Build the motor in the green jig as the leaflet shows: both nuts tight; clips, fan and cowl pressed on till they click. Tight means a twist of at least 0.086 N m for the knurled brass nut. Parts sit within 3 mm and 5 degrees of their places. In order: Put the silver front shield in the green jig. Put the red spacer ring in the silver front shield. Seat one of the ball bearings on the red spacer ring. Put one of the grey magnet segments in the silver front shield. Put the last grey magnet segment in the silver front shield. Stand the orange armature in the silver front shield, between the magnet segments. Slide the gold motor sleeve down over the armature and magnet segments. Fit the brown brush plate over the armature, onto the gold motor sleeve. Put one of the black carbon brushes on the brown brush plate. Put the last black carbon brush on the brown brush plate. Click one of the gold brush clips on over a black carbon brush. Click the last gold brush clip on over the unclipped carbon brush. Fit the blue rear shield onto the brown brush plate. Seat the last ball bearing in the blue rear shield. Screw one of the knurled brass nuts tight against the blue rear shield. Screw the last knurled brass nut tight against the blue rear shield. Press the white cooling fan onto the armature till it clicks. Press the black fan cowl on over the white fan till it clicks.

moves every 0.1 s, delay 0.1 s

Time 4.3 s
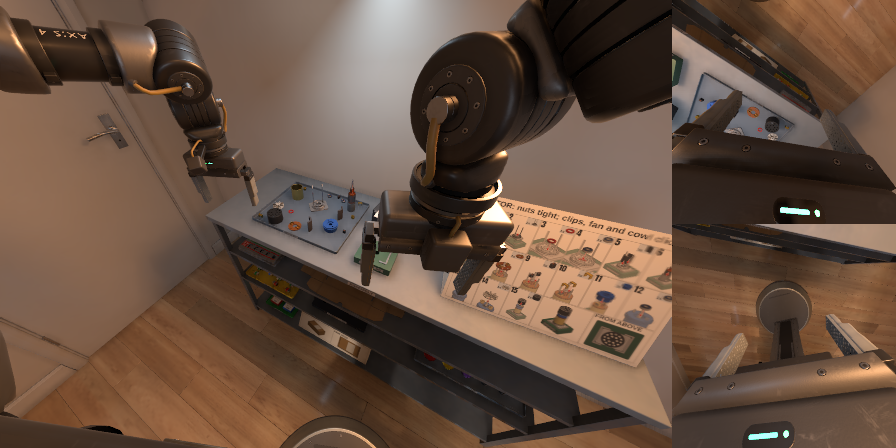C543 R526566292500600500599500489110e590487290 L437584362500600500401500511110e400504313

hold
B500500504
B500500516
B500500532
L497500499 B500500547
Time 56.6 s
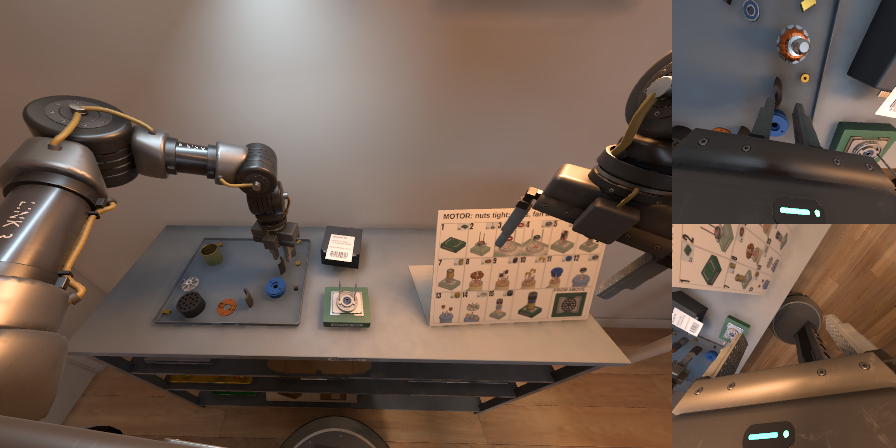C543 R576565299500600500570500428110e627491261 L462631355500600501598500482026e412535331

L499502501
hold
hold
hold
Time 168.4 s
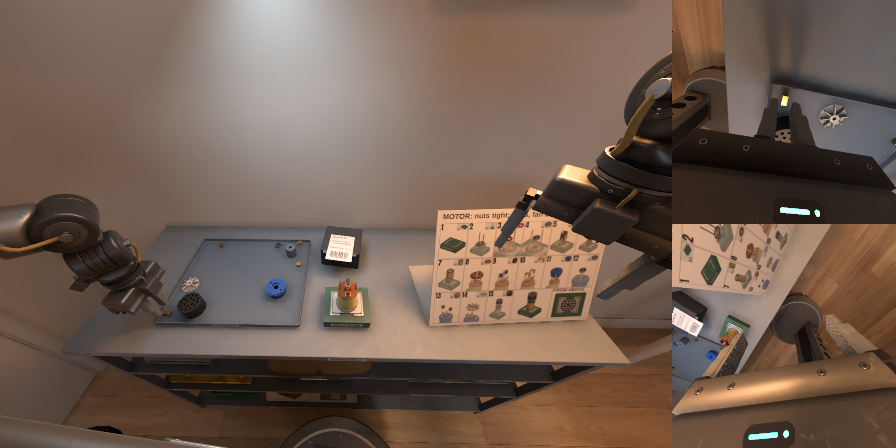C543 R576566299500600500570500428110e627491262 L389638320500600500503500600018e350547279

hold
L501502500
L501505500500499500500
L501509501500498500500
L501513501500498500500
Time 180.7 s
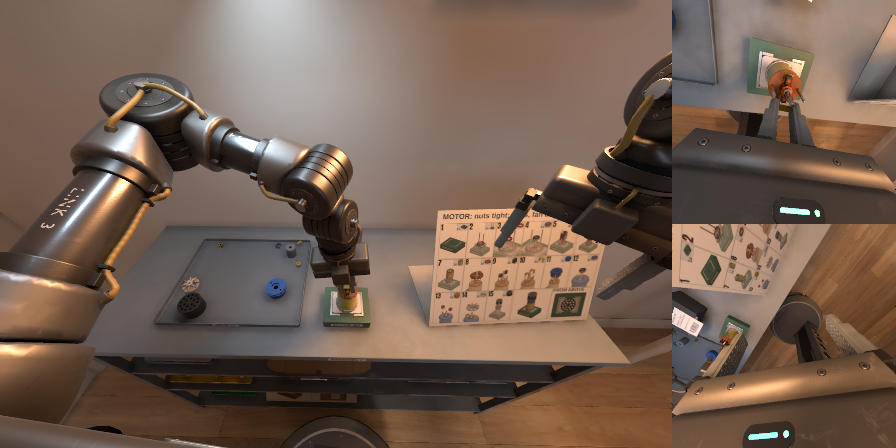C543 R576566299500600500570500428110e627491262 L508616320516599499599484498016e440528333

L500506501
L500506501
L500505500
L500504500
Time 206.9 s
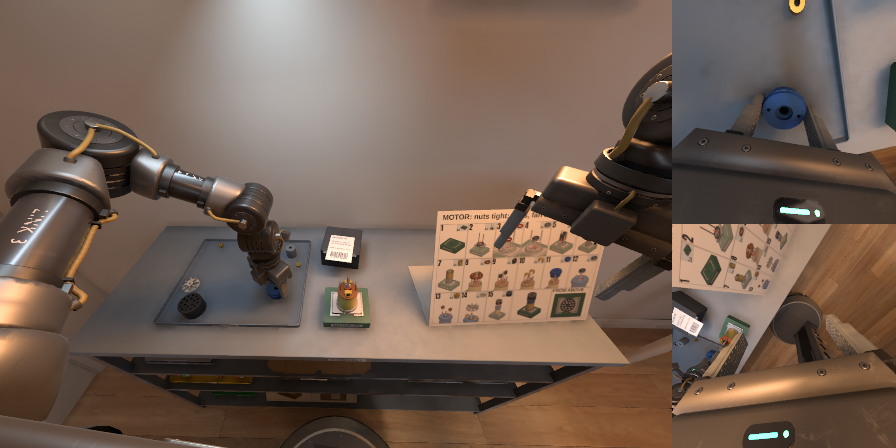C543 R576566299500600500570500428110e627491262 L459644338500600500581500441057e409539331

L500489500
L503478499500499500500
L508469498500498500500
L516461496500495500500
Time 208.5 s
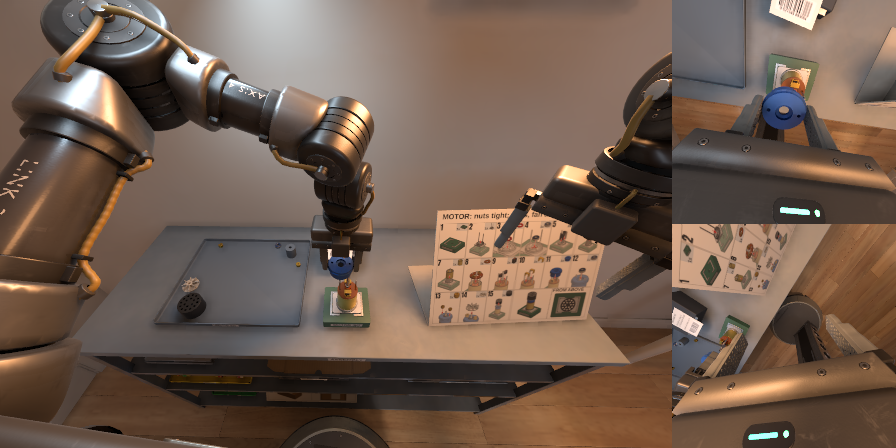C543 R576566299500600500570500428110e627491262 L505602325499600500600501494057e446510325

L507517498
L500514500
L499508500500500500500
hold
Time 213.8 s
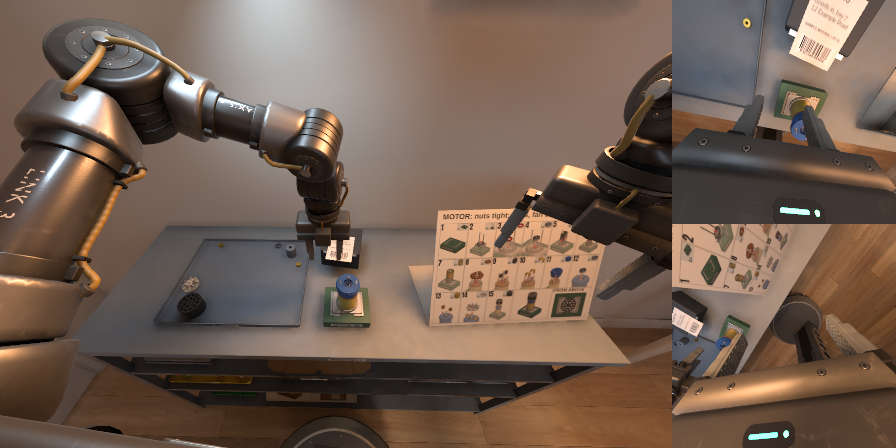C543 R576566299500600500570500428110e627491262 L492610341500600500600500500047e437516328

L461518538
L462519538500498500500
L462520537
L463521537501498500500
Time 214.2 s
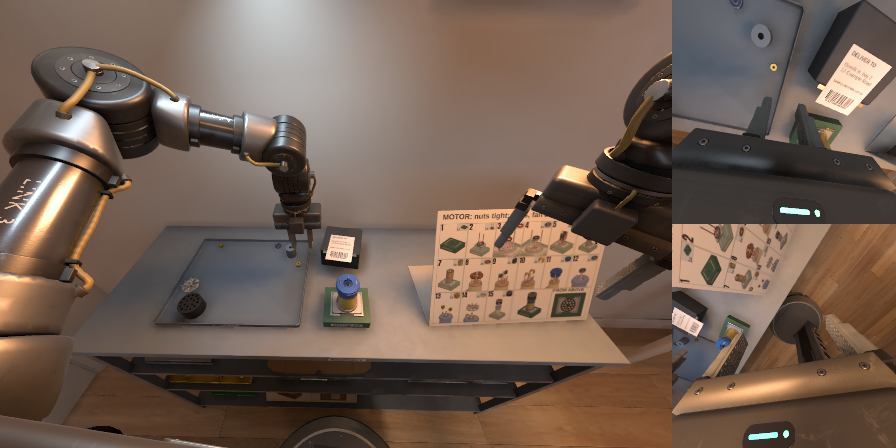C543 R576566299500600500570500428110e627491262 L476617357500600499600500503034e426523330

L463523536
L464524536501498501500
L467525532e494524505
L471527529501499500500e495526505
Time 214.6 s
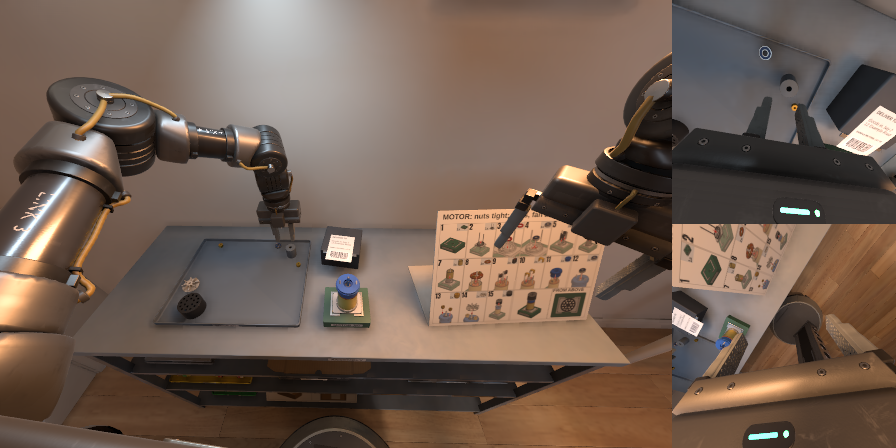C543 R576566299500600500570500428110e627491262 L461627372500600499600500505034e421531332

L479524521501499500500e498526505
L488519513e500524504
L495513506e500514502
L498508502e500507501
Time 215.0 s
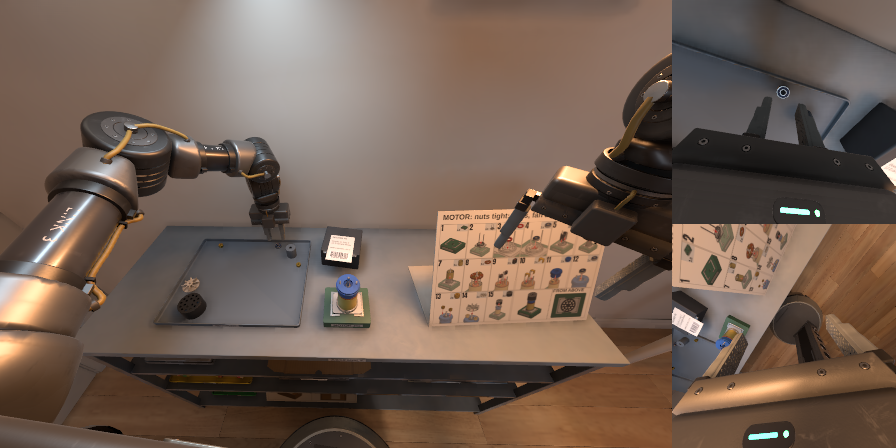C543 R576566299500600500570500428110e627491262 L452637381500600500600500507034e420541334

hold
hold
hold
L500502501
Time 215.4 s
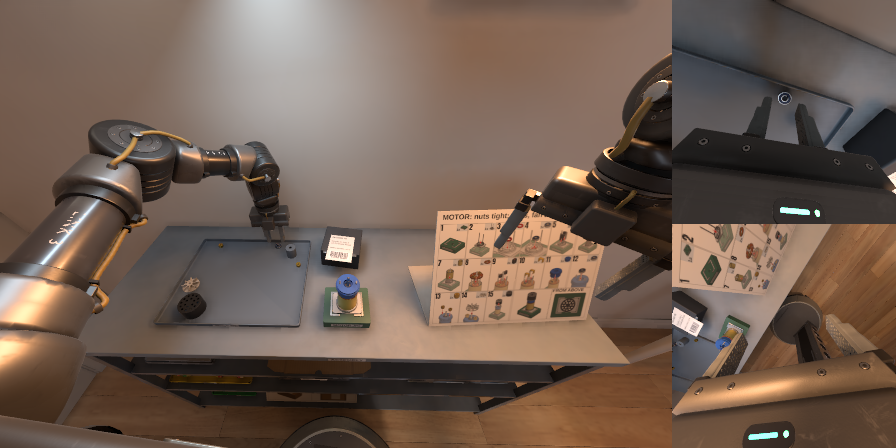C543 R576566299500600500570500428110e627491262 L451639382500600500600500507034e420543334

L500505501
L500510501
L500513501
L500514500
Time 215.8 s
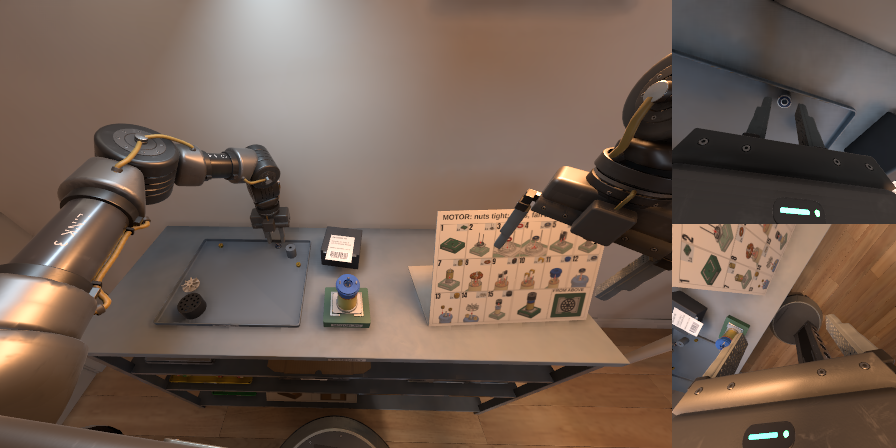C543 R576566299500600500570500428110e627491262 L451642382500600500600500507034e420545335

L500511500
L500508500
L500504500
hold
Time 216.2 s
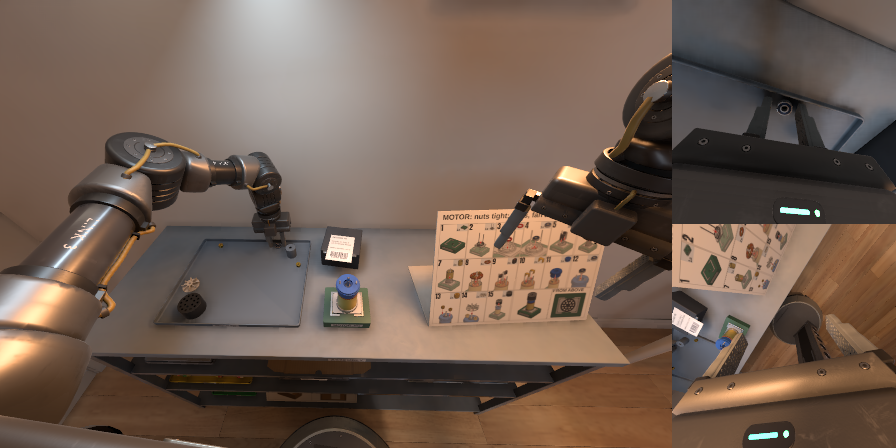C543 R576566299500600500570500428110e627491262 L451646382500600500600500507034e421548335

L500500500
L500500500500500500466
hold
hold
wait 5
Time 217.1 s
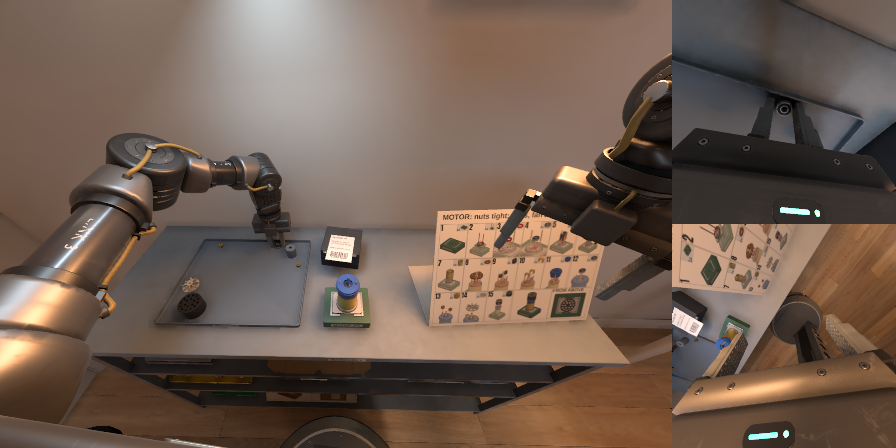C543 R576566299500600500570500428110e627491262 L451646382500600500600500507021e421549335

hold
hold
L500495500
L501489499500499500500
L503481497500497500500
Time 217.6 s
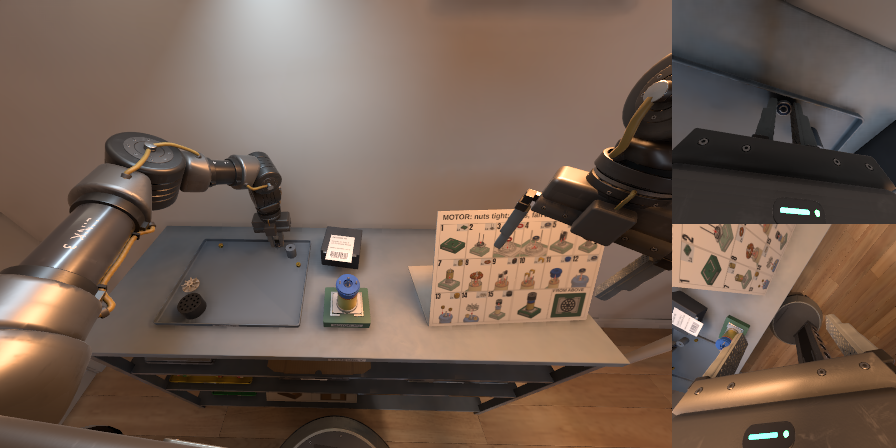C543 R576566299500600500570500428110e627491262 L451645382500600500600500507021e421548335

L507475492500495500500
L516470484500489500500
L524470475499482500500
L529471470499478500500
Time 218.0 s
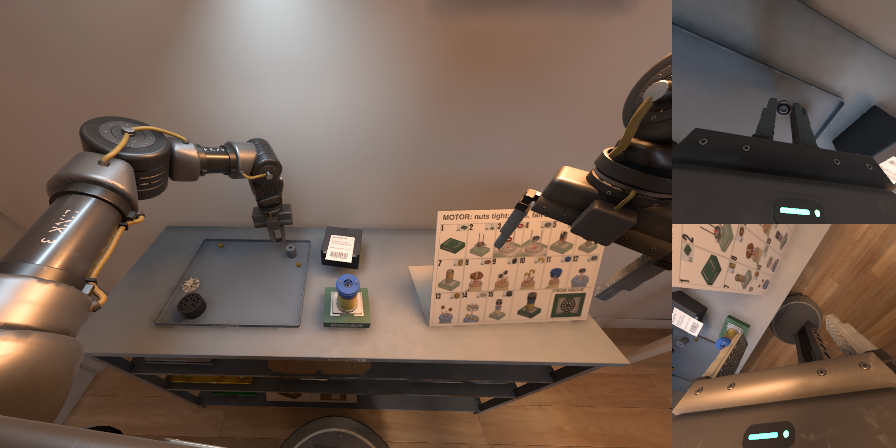C543 R576566299500600500570500428110e627491262 L456634377500600501598500519021e419542334

L532473467499476500500e502483497
L534474466499475500500e509478497
L536475464499474500500e513477497
L535476464499474500500e517474496
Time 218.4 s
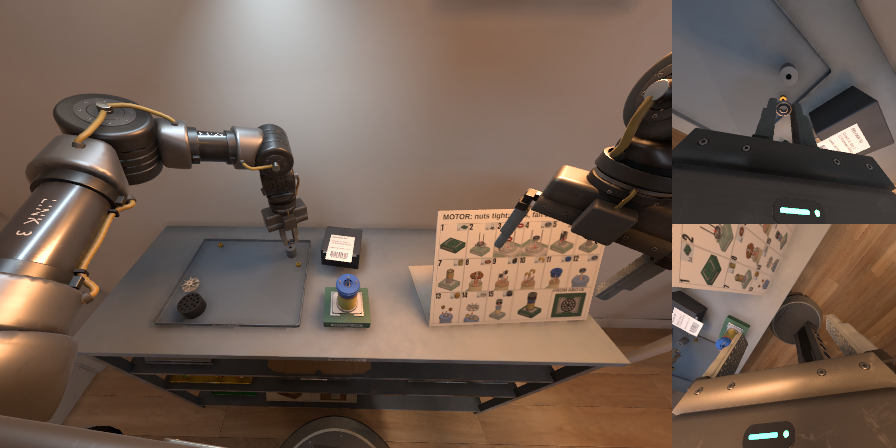C543 R576566299500600500570500428110e627491262 L469623364500600500586500551021e420534333

L535477464499474500500e519476496
L535478464499474500500e522476495
L536479464500474500500e524479495
L537479464500473500500e526482495
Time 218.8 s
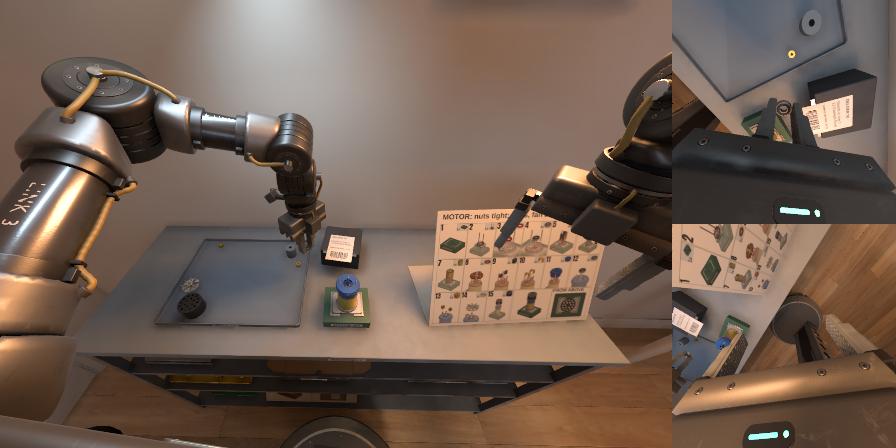C543 R576566299500600500570500428110e627491262 L482614351500600500564500577021e428524331

L536480464499473500500e528480493
L536481463499473500500e530481492
L534484465499475500500e529486493
L531488468500478500500
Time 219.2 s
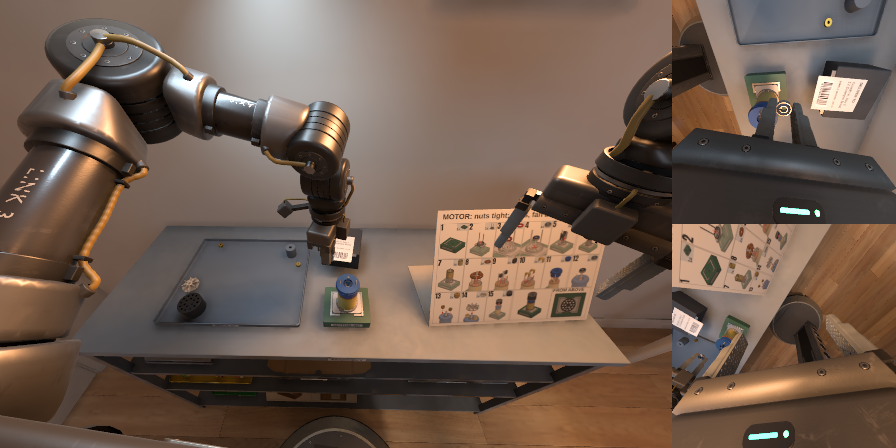C543 R576566299500600500570500428110e627491262 L499605334500600500526500597021e439516328

L525494476500482499500
L516504484500488499500
L507512493499494500500
L502511498
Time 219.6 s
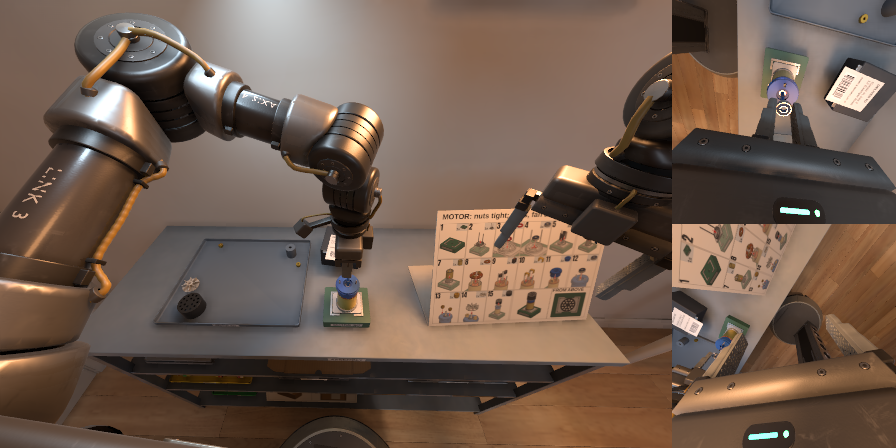C543 R576566299500600500570500428110e627491262 L507604325500600500504500600021e449515327

L500507500
hold
hold
L500500500
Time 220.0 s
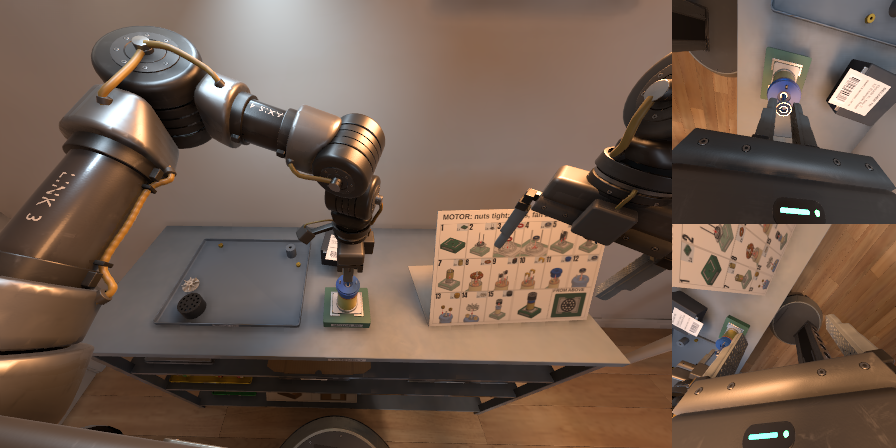C543 R576566299500600500570500428110e627491262 L508607325500600500503500600021e450517328

hold
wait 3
L500501500
L500503500
L500504500
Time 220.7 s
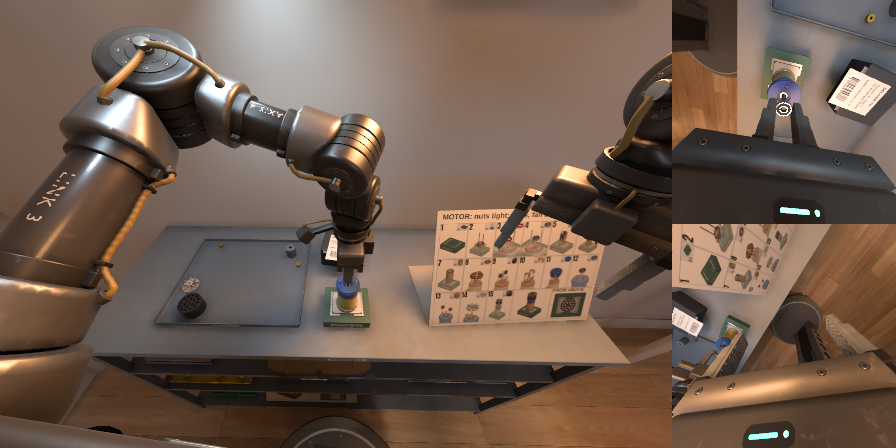C543 R576566299500600500570500428110e627491262 L508607325500600500503500600021e450517328

L500505500
L499506500
L499506500
L500506500
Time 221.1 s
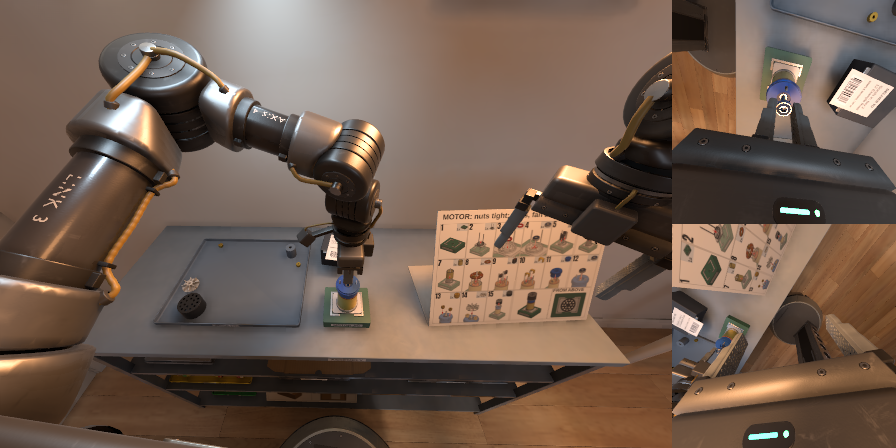C543 R576566299500600500570500428110e627491262 L508609325500600500503500600021e450519328

L500506500
L500506500
L500505500
L500505499
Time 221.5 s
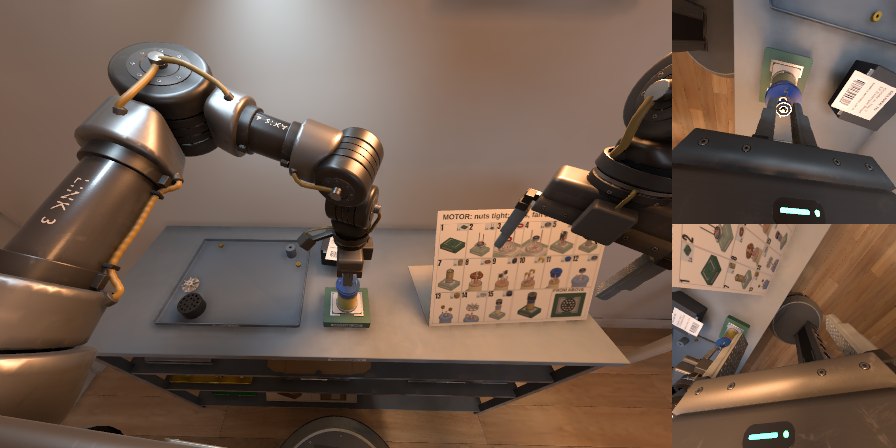C543 R576566299500600500570500428110e627491262 L508612325500600500503500600021e451521329

L500506499
L500506500
L500505500
L500504500
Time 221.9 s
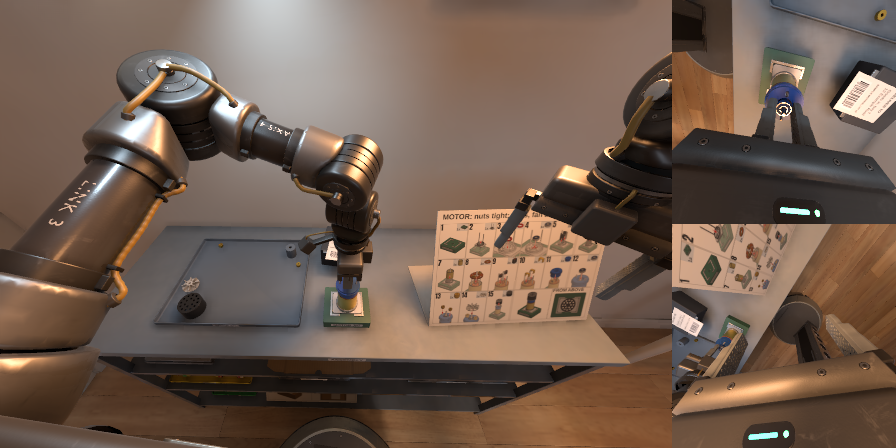C543 R576566299500600500570500428110e627491262 L508614325500600500503500600021e451522330

L499504500
L499504500
L500503500
hold
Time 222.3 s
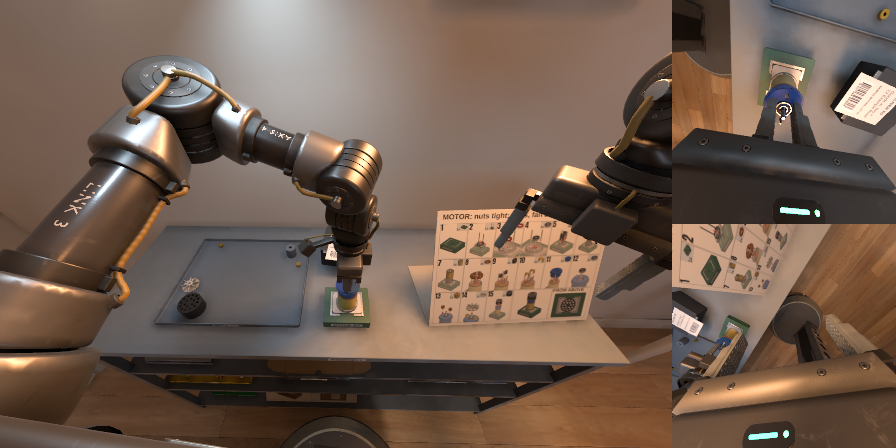C543 R576566299500600500570500428110e627491262 L508616325500600500503500600021e451524330

hold
L500500500
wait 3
L500500500500500500510
hold
hold
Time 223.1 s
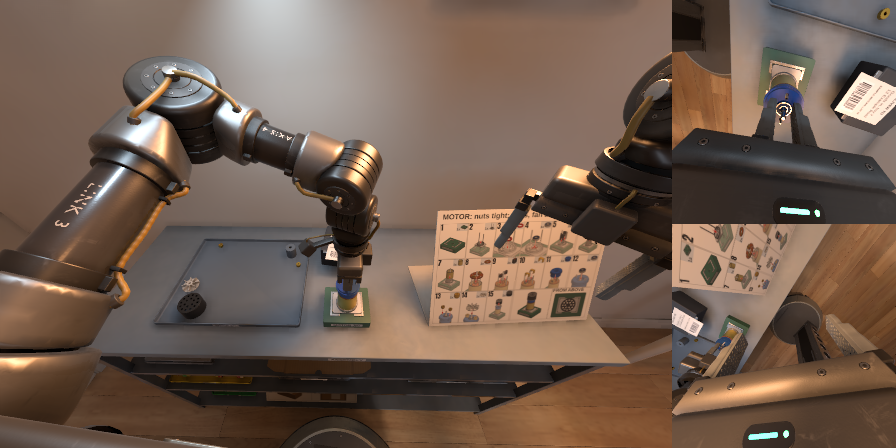C543 R576566299500600500570500428110e627491262 L508616325500600500503500600021e452524330

hold
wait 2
L499496500
L499491500
L500481500
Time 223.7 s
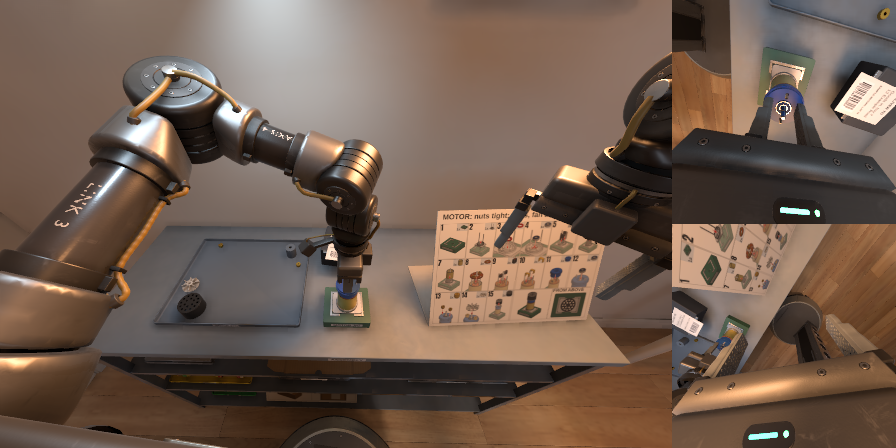C543 R576566299500600500570500428110e627491262 L508616325500600500503500600031e451523330

L499475501
L494480505500502500500
L487490512500504500500
L478502521500508500500
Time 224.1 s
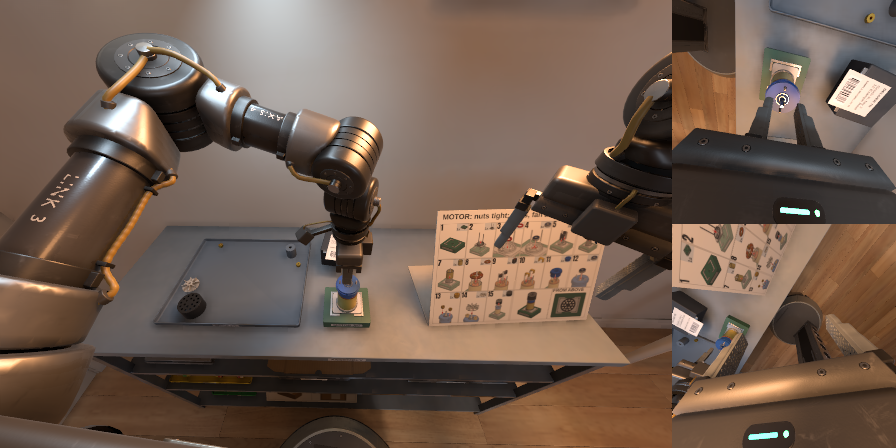C543 R576566299500600500570500428110e627491262 L507607326500600500504500600031e449518329

L472513527500510500497
L468521531500511500500
L466525533500512500500e473514506
L466527532500512500500e475514505
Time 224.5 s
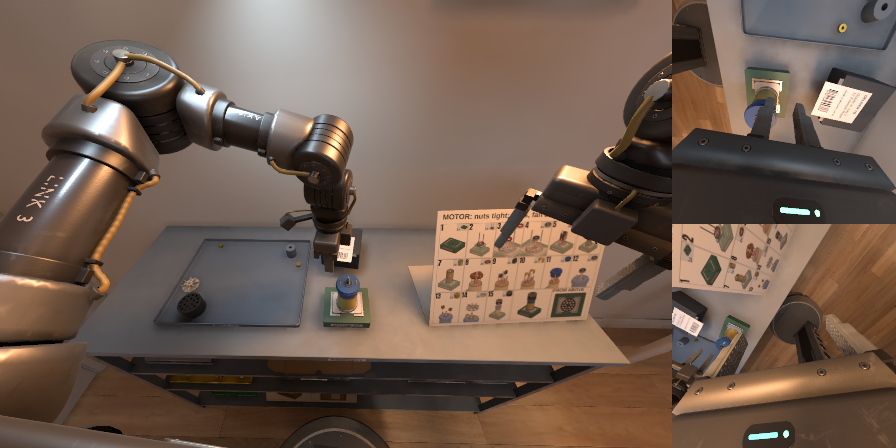C543 R576566299500600500570500428110e627491262 L496611336500600500517500598028e439521330

L467528531501512500500
L467530531501512500500
L469531530500512500500
L471530528500510500500
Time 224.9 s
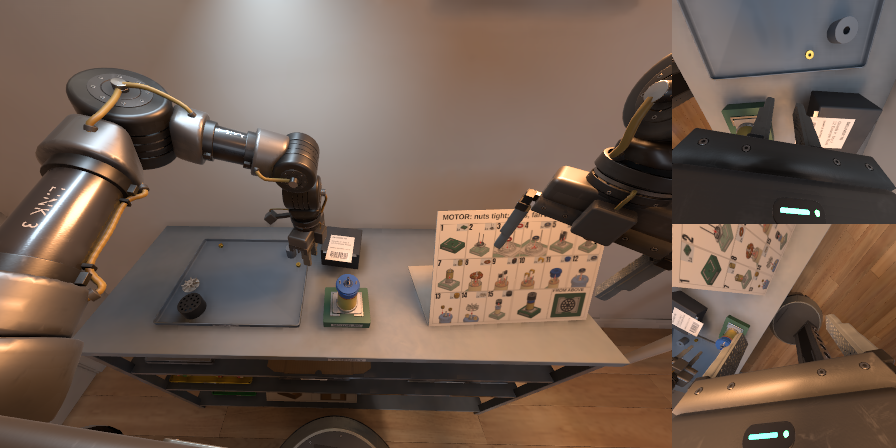C543 R576566299500600500570500428110e627491262 L482624349500600500535500594028e429528333

L475528525501509500500
L482524518501507500500
L488518511501504500500
L493512506501502500500
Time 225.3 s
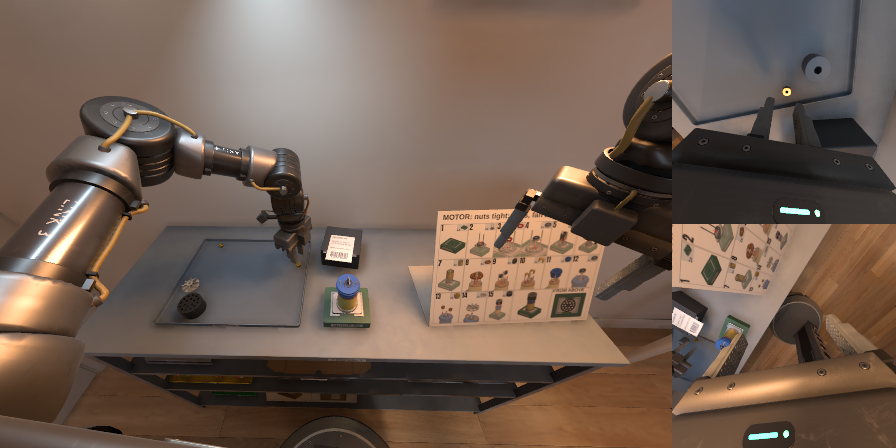C543 R576566299500600500570500428110e627491262 L473634359500600500546501589028e425536334

L498506503
hold
L500500499500500500500
hold
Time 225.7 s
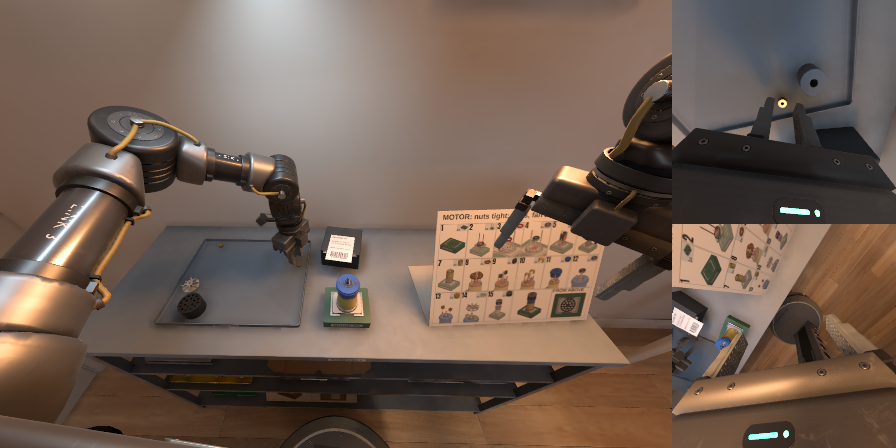C543 R576566299500600500570500428110e627491262 L470639361500600500548500587028e424539334

hold
hold
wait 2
L500502500
L500505500
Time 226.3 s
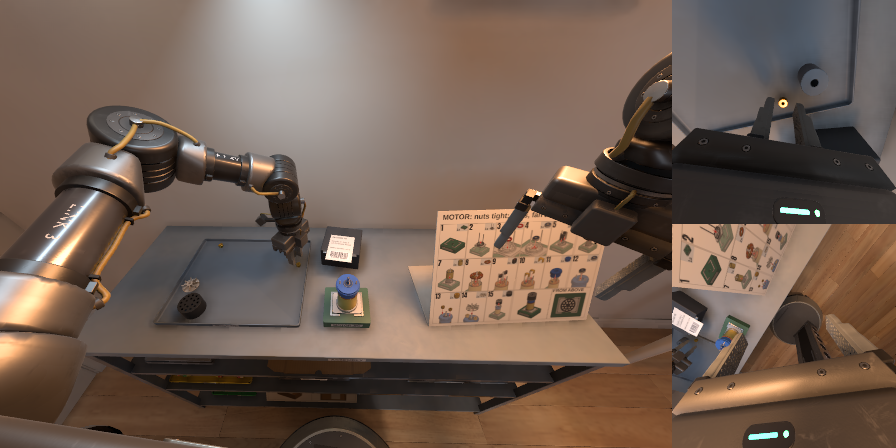C543 R576566299500600500570500428110e627491262 L470639361500600500548500587028e424539334

L501510500
L501513500e503505501
L500514499
L500512499
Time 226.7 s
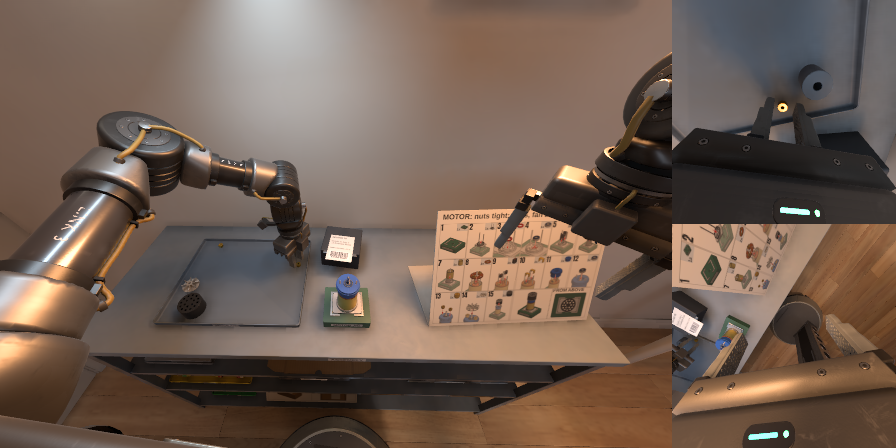C543 R576566299500600500570500428110e627491262 L470643361500600500549500587028e425540335

L500508500
L499504500
hold
L500500500
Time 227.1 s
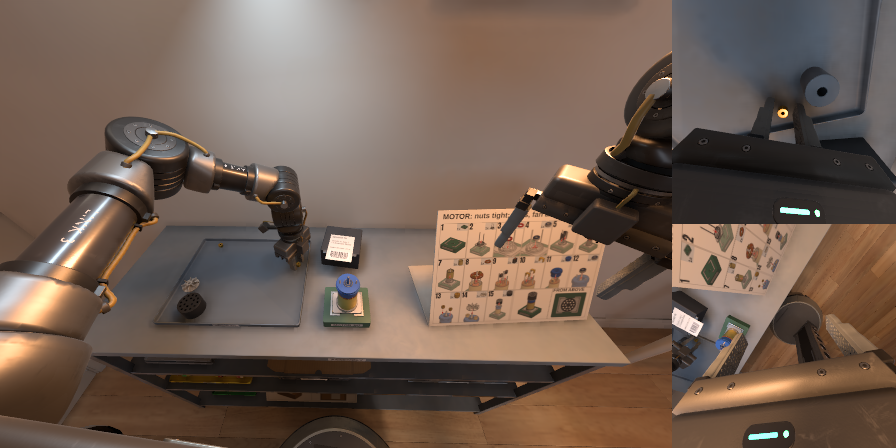C543 R576566299500600500570500428110e627491262 L470646361500600500548500587028e426543335

hold
L500500500500500500472
hold
hold
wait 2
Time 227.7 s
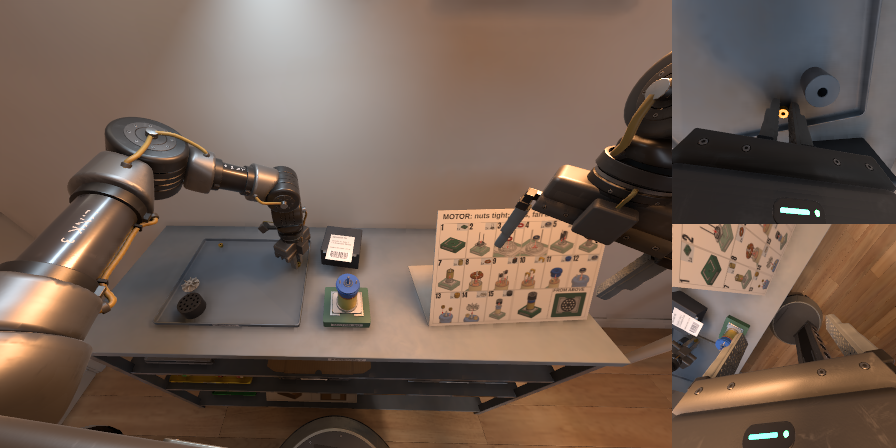C543 R576566299500600500570500428110e627491262 L470646361500600500548500587014e425543335

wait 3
L500495500
L501489500500501500500
L503479498500503500500
L506470494500506500500
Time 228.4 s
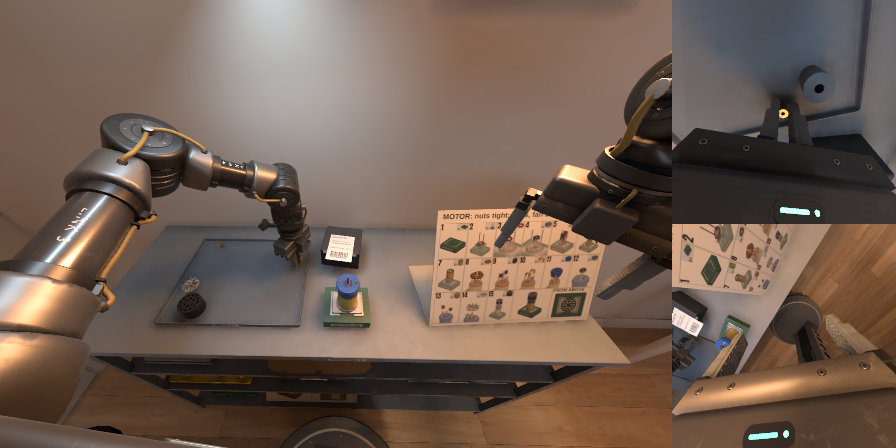C543 R576566299500600500570500428110e627491262 L470643361500600500549500587013e425541335

L513462489500514500500
L520459483500521500500
L526460478499527500500e516464492
L530462476499531500500e521467492
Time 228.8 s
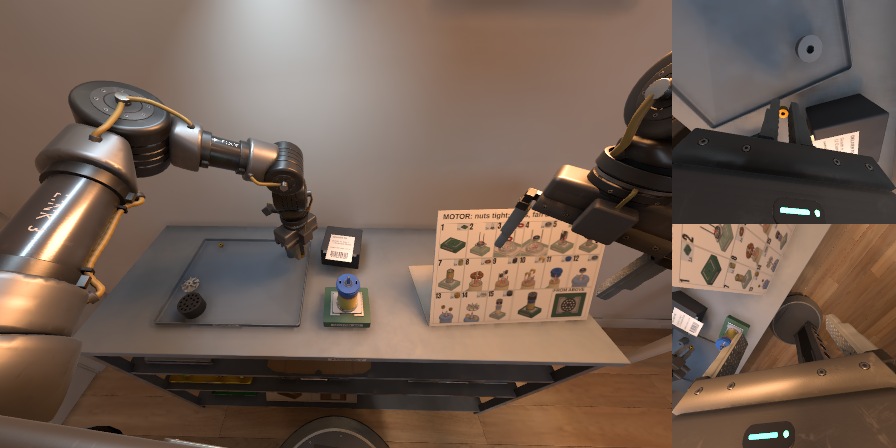C543 R576566299500600500570500428110e627491262 L477627356500600501568499574013e426531333

L532466475499533500500e523470491
L533471474500534500500
L532475474500534500500
L532476474500534500500
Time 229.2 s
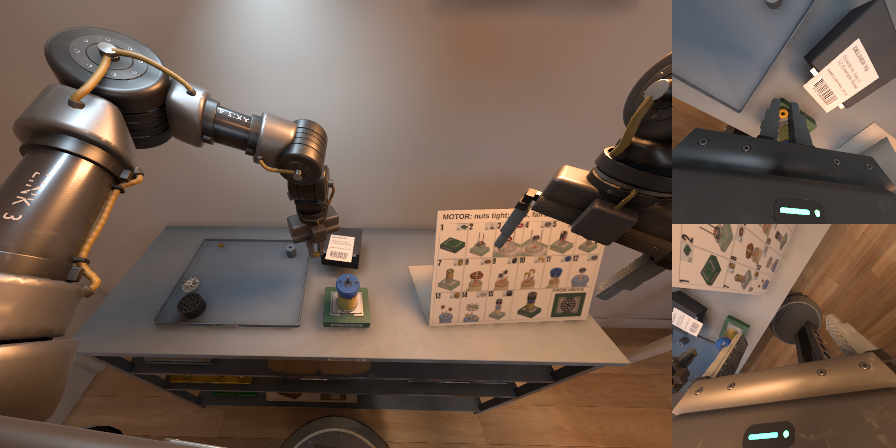C543 R576566299500600500570500428110e627491262 L490614345500600501594500534013e435518329

L532479474499534500500
L533482474500533500500
L532487474500533500500e529484488
L530491475500531500500e528486488
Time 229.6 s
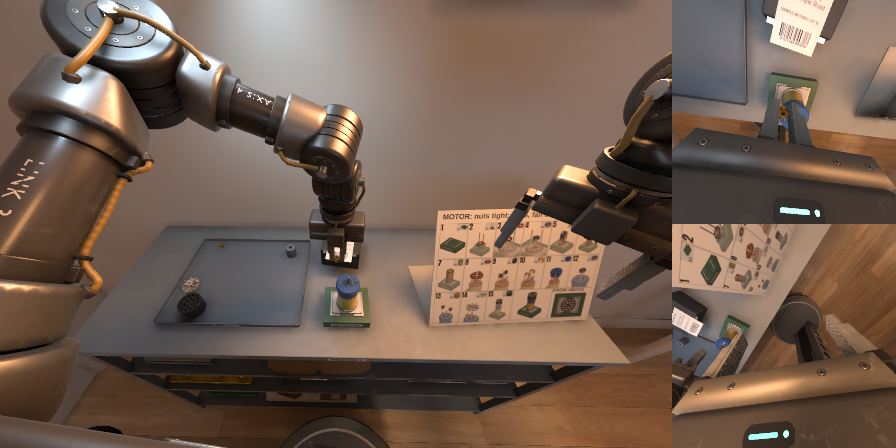C543 R576566299500600500570500428110e627491262 L503606334500600501599500485013e446510325

L526498479499527500500
L520505484499521500500
L512513491500513500500
L504516497500505499500
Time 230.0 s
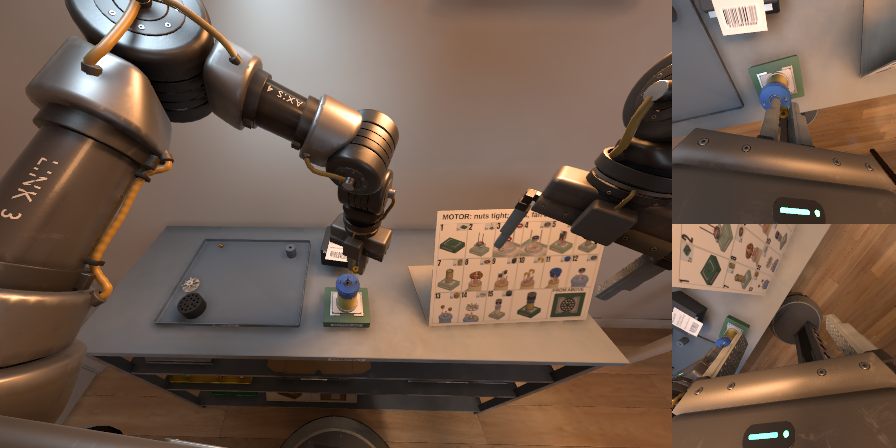C543 R576566299500600500570500428110e627491262 L513606326499600500587500451013e457507321

L500513499500501499500
L499507500
L500503500
hold
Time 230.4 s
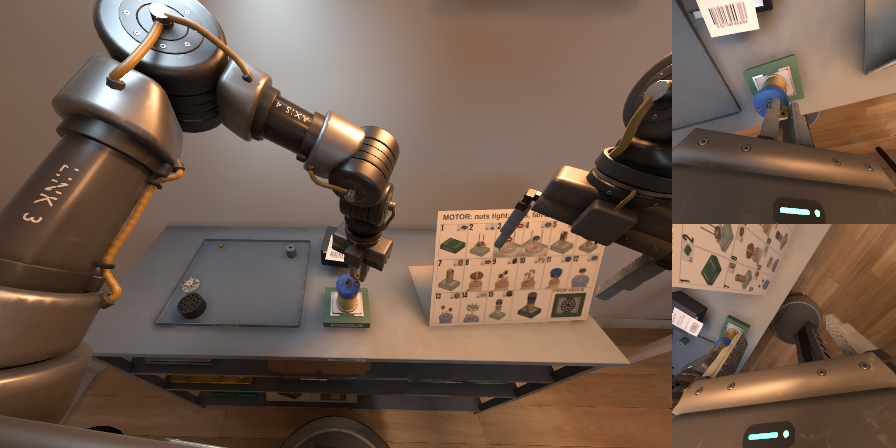C543 R576566299500600500570500428110e627491262 L514611326500600500586500449013e459510322

hold
hold
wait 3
L500500500
L499502500
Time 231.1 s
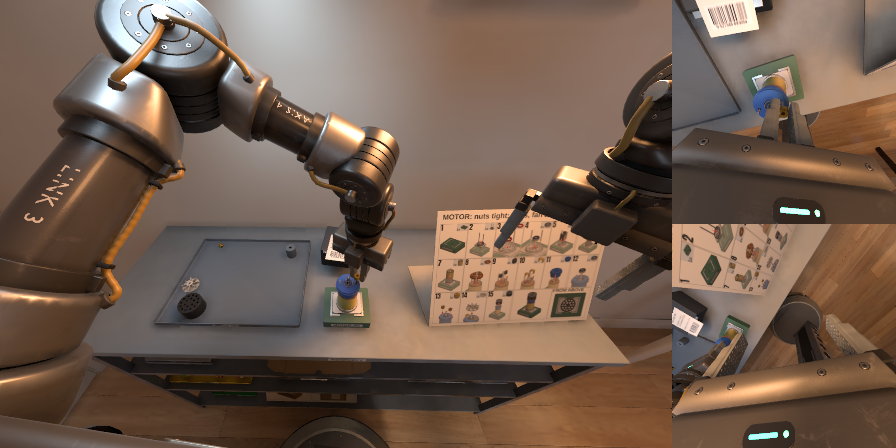C543 R576566299500600500570500428110e627491262 L514611326500600500586500449013e459510323

L499505500
L499505500
L499504500
L500503500
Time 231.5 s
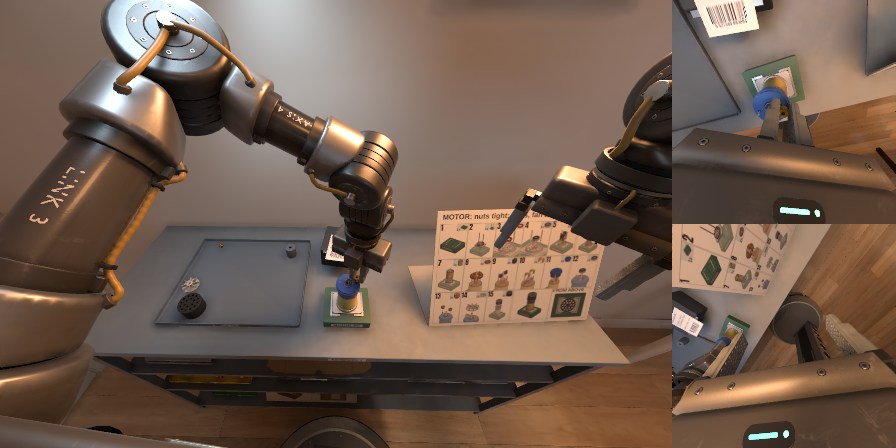C543 R576566299500600500570500428110e627491262 L514612326500600500586500449013e459511323

L500503500
L500504500
L500505500
L500506500
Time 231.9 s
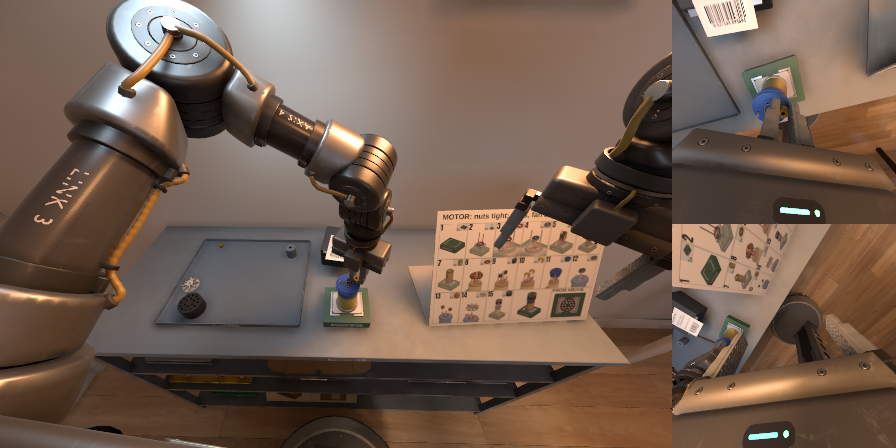C543 R576566299500600500570500428110e627491262 L514614326500600500586500449013e459512324

L500503500
L499501500
L500500500
hold
hold
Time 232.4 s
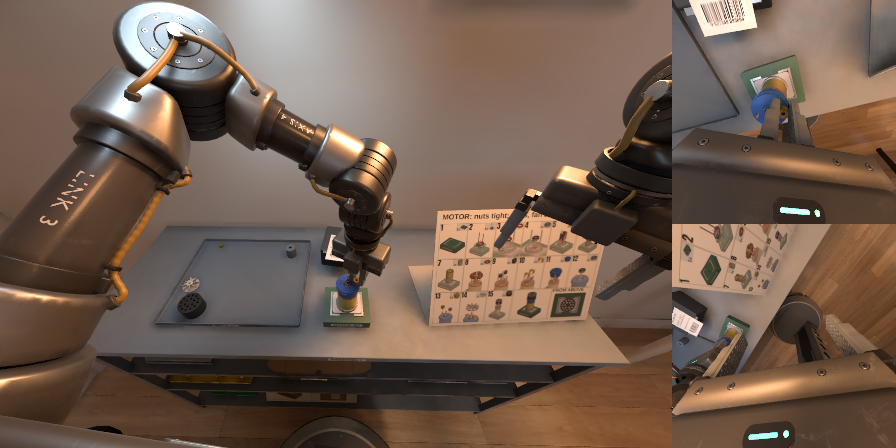C543 R576566299500600500570500428110e627491262 L514615326500600500586500449013e460513324

hold
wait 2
L500500500500524500500
L501500499500548500500
L501500498500558500500
